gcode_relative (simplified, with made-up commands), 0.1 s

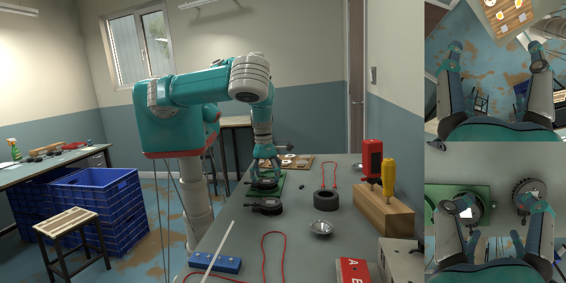R 336 -163 93, 0 -1 -100, -79 -61 1, 89, tips 0 -51 123, 51 0 123, 0 51 123, -51 0 123. L 314 395 320, 0 0 -100, 0 -100 0, 126, tips 0 73 123, 73 0 123, 0 -73 123, -73 0 123. Base. Camera 366 -1066 453, -22 95 -23, 97 20 -13

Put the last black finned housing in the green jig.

T1 G91 G1 X0.8 Y-21.2 Z-3.2 A0.1 B-0.1 C1.0 S90.0
